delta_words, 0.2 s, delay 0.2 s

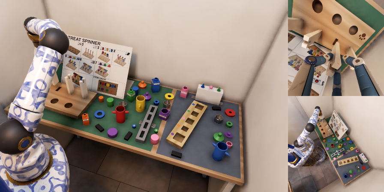R -475 662 957, 3 99 10, -94 -1 34, 8, tips 0 -16 146, 5 8 142, -6 8 142. Base. Camera 838, 3 66 75, 100 -5 0

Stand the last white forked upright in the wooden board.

R left 2 down 23 near 1 tipaway 0 open 4t500525486i480484483m520484483
